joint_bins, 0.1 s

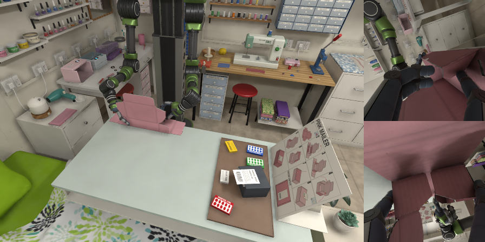R joints 2 7 91 39 -60 -164, 565 -73 349, -5 75 -66, -98 7 16, 126, tips 0 -60 149, 12 89 139, -12 92 137. L joints 11 10 89 41 -96 -123, 502 105 397, -22 -94 -26, 47 14 -87, 43, tips 0 68 146, 12 8 133, -12 9 133. Torso joints 617. Base. Camera 1513 447 1156, -76 -15 -63, -21 98 2

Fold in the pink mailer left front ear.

128 128 128 128 128 128 240 128 128 128 128 128 128 128 128 128 133 132 124 127 126 123 83 128 128 128 128 128 128 128 128 128 128 128 128 128
